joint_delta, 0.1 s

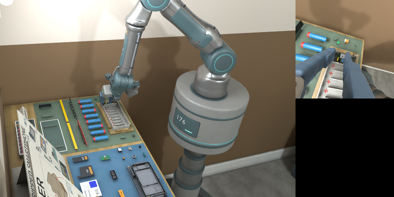R joints 31 46 127 -91 37 -11, 320 -350 46, -23 -56 -79, -93 37 0, 27. Torso joints 285. Base. Camera 1198 658 958, -63 -55 -55, -71 69 13

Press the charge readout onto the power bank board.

R505520492481497517500 T499 B500500500
